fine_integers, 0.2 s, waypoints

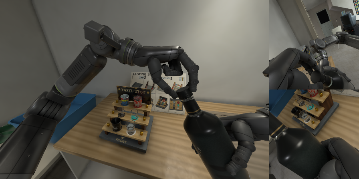R 321 -114 212, -65 56 -51, 76 43 -49, 58, tips 11 12 124, 20 84 125, 3 85 126, -13 90 122, -28 99 105. L 364 -35 355, -20 -53 -82, -16 84 -51, 22, tips 16 -27 124, 24 -65 126, 5 -64 125, -10 -43 56, -22 -42 51. Base. Head 14 17. Camera 153 22 445, 88 24 -42, 25 -97 -3
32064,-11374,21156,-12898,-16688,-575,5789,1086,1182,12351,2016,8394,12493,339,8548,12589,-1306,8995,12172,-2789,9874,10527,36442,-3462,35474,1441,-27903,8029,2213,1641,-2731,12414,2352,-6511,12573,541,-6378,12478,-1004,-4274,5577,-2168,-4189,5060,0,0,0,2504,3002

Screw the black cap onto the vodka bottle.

31974,-11532,21508,-11506,-16756,484,4377,1899,4883,11544,2009,6081,12205,371,7041,12289,-1206,8470,12083,-2790,9932,10523,36242,-3641,35319,-10478,-28114,9378,775,1828,-6170,10941,2070,-4506,11847,531,-4937,11781,-1017,-4289,5561,-2103,-4047,5175,-10,-16,1,2352,3100
